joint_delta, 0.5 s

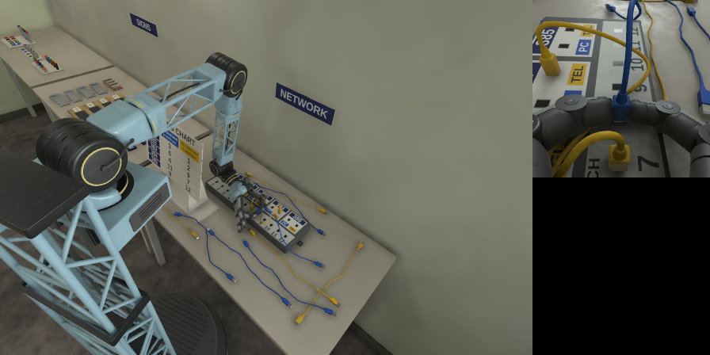R joints 10 84 9 97 102 -75 93, 508 -248 56, -33 -85 -40, -93 36 0, 8, tips 0 -18 157, 30 95 176, 0 13 159, -30 101 174. Torso joints 772. Base. Camera -250 -558 1050, 68 26 -69, 41 -91 6

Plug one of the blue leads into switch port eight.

R498497501504502498498492t500516491m500476485r500506496 B500500500
